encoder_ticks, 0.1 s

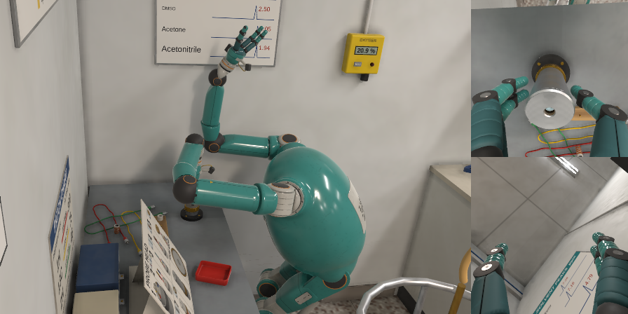R joints 120 12 5 98 -3 26 54, 272 -92 1556, -54 4 84, -33 -93 -17, 126, tips 0 -75 146, 12 74 147, -12 74 147. L joints 121 55 -67 112 -78 95 -166, 441 60 911, 1 -2 -100, -30 95 -2, 65, tips 0 42 145, 12 -40 147, -12 -40 147. Torso joints 349. Base. Camera 50 1701 1872, 13 -90 -42, -98 -17 8
3409,2180,2101,3157,2017,2344,2657,126,0,-75,146,12,74,147,-12,74,147,3420,2671,1284,3327,1160,3131,154,65,0,42,145,12,-40,147,-12,-40,147,349,0,0,2048

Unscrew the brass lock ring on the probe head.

3409,2180,2102,3158,2017,2344,2657,126,0,-75,146,12,74,147,-12,74,147,3385,2667,1268,3342,1122,3107,165,66,0,42,145,12,-40,147,-12,-40,147,348,0,0,2048
